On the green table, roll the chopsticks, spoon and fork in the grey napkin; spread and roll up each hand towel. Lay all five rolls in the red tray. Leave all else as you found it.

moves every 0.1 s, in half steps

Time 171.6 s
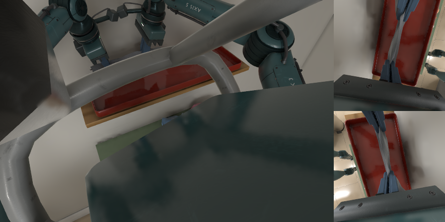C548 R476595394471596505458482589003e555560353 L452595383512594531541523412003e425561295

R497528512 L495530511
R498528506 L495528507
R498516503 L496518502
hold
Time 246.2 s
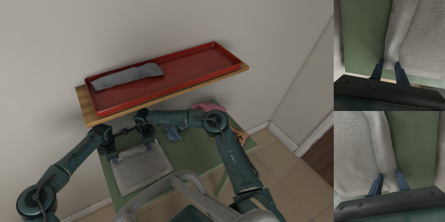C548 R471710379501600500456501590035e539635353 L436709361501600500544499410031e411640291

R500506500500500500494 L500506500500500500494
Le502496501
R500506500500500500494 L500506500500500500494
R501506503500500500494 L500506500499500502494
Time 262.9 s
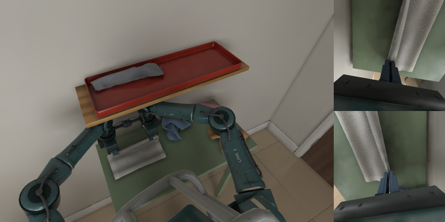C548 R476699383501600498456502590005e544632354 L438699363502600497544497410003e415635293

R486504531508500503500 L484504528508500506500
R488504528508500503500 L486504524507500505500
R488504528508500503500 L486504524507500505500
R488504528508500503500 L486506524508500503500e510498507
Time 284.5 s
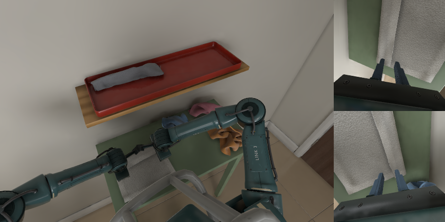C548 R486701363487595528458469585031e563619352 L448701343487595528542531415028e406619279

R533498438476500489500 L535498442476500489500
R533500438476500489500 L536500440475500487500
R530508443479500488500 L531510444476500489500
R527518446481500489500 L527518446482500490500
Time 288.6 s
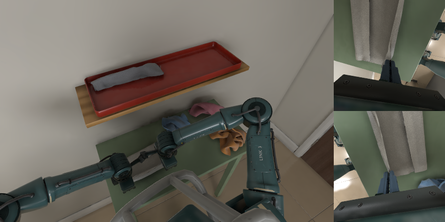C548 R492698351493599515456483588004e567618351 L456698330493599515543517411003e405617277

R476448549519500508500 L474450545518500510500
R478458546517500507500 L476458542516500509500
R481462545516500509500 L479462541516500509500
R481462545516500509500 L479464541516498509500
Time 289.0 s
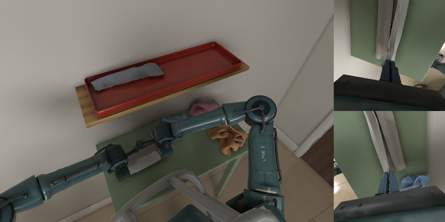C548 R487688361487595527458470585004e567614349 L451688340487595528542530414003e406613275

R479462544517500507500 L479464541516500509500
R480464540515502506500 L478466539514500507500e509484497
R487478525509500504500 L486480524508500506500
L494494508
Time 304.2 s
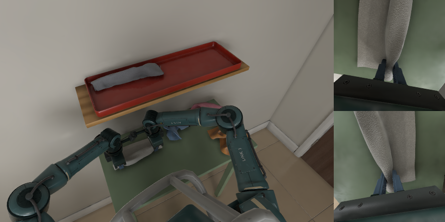C548 R481709375500600500456500590017e551632355 L445708353500600500544500410019e410633289

R500500500500500500497 L498500499500500500497
hold
L500500500500500500497
L500500500
R500500500500500500497
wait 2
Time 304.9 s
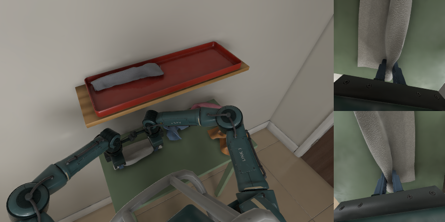C548 R481709374500600500456500590016e551632355 L445708353500600500544500410018e410633289

R507478490505500503500 L503478492505500503500
R512456479511500505500 L509456484509500504500
R515446467514500507500 L514446476513500506500
R516450462514500507497 L515450471514500507500e490450469
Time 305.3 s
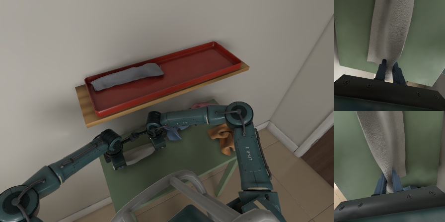C548 R483700369496600508456491589016e557626354 L447700349496600508544508410018e408627285

R520450460514500507500 L517450468514500507497
R521448459514500507500 L517448465514498507500
R521446459513500506500e536454479 L518446464513500506500
R518442459511500505500 L519440462511500505500
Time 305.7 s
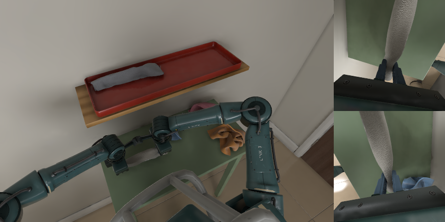C548 R488689361491598518457480588015e565617350 L450688341491598518543520412017e406617278

R518438459511500505500 L520436463511500505500
R519436462511500505500 L520436463511500505500e503454463
R518432466511500505500 L518432466511500505500
R516428470511500505500 L514428469511500505500
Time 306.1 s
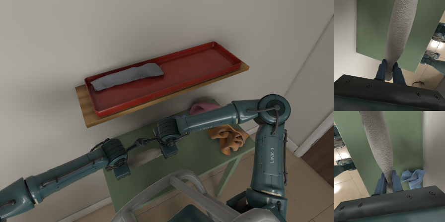C548 R492674353487596526458471586015e572609345 L455674333487596527542529414017e406607270

R513422475509500504500 L513422475509500504500
R508418481509500504500 L511418481508500506500e511462466
R507414486509500504500e519464469 L506412487508500506500e514462466
R505410489509500504500 L505408489509500504500e513466467
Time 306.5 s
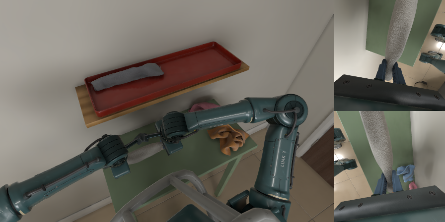C548 R494656349484593533459463583015e577602339 L456655329484593533541537416017e408600263

R503408492511500505500 L503408492509498504500e513470470
R502410494509500504500 L502410494509498504500e515472474
R501412498506500502500 L501412498507500505500e515476481
R499414502 L499414502e518480488
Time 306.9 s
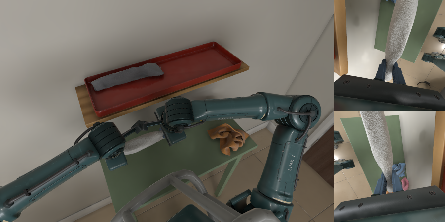C548 R494639347482591538460458581015e579596333 L457638328481591538540542419017e411594257

R498416506 L497416505e522482493
R497416508 L497416508e522482496
R496418509 L496418509500500500500e523482501
R495422511 L494422513e525484505
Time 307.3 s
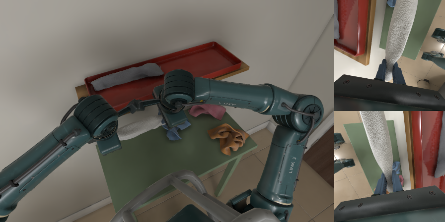C548 R493618349482591538460458581015e576592329 L456618330482591538540542419017e416590256

R491428516 L491428516e527486506
R489434519 L489434519e529488510
R490438522 L488438521e529488515
R489442524 L487442523e532490517
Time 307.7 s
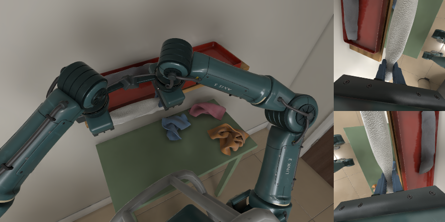C548 R491606352482591538459458581015e570588327 L454605333482591538540542418017e422587259

R487442525 L487444523e535490519
R489448524 L487448523
R494468515 L493466514
R498490506
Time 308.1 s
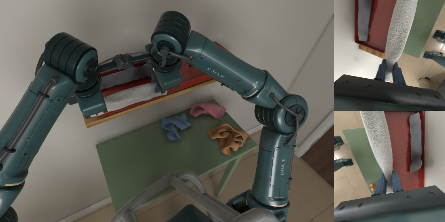C548 R489595357482591538460458581015e562586325 L452595338482591538540542418017e429585263

hold
hold
hold
hold
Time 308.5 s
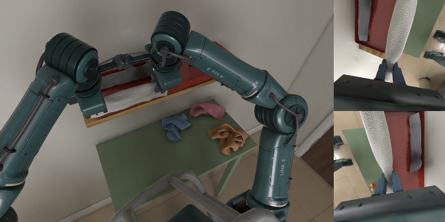C548 R489595357482591538460458581015e562586325 L452595338482591538540542419017e429585263

hold
hold
hold
hold
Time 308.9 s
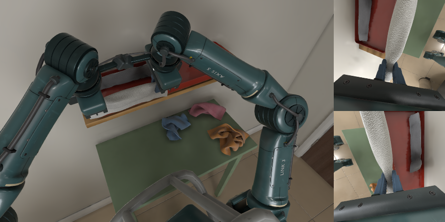C548 R489595357482591538460458581015e562586325 L452595338482591538540542419017e429585263

hold
hold
hold
hold
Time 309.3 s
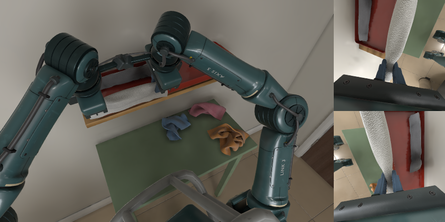C548 R489595357482591538460458581015e562586325 L452595338482591538540542419017e429585263

hold
hold
R514508515503500502500 L513508516502500501500
R528516529 L527516531503500502500
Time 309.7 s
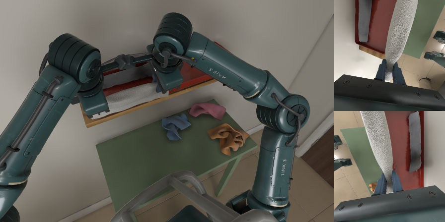C548 R491597359481590539460457581015e564587325 L454596340481590539540543419017e429586263

R536520539503500502500 L536520539505500503500
R532520539505500503500 L532520539506500502500
R518520541 L516520540
R503522548504500501500 L503522546503500502500e517508524
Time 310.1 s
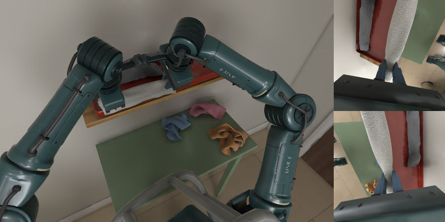C548 R496600366479589541461454580015e571590329 L459600347480589541539546420017e434587269

R495526550 L495526550e516510526
R493524549 L492524548
R489524548502502501500 L486524549504500501500
R480526547503502502500 L479528549
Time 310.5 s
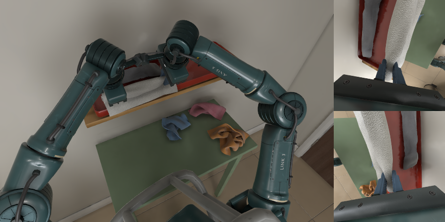C548 R494606378480588542461453579015e569593333 L457606359479588543539547421017e436590275

R476528546 L476528546
R477528545504500501500 L477526545502500501500
R483522539 L481520538503500502500
R487514530 L485516529
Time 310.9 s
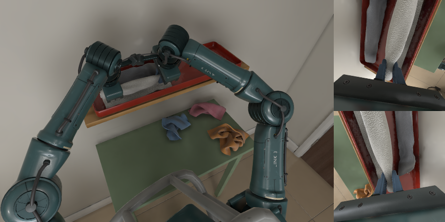C548 R490612387479587544462451578015e565596336 L453611368479587544538549422017e437595281

R487512525502500501500 L486512524
R487512525 L486512524502498501500
R489512526502500501500 L487512525
R489510524503500502500 L489512524503500502500e510506510
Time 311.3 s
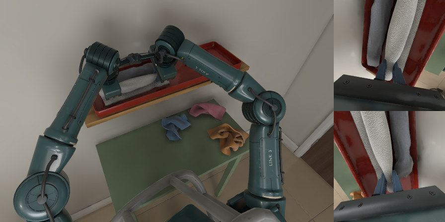C548 R487614393478587545462451578015e561598338 L450614373478587544539549422017e439598284

R493508514e496500499 L493508514e505502503
Le500498500
L500498500500500500500
hold
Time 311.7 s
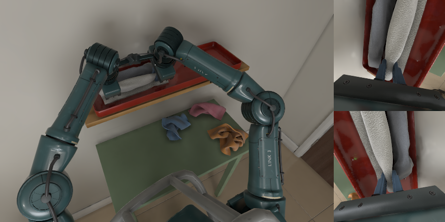C548 R486615394478586545462450578015e561598338 L449614375478587545538550422017e439598285

hold
hold
R498502506515500506500 L497502505514500507500
R496504509527500514500 L494506508527500514500
